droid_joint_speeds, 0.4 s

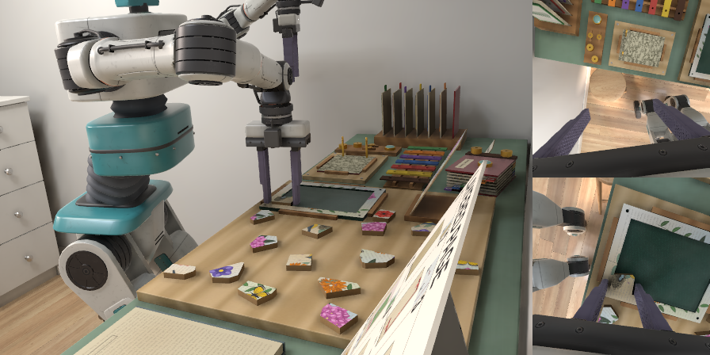R joints 94 33 -105 116 -92 77 3, 377 -106 840, 0 0 -100, 99 -17 0, 54. L joints 112 69 -85 113 -72 110 -132, 370 328 1054, 0 0 -100, 0 -100 0, 128. Torso joints 328. Base. Camera 518 -1116 1203, -16 94 -30, 99 15 -7

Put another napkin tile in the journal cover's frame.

[0.01, 0.00, 0.01, 0.00, 0.01, 0.01, 0.00, 0.61, 0.00, 0.00, 0.00, 0.00, 0.00, 0.00, 0.00, 0.00, 0.000, 0.000, 0.000, 0.000]
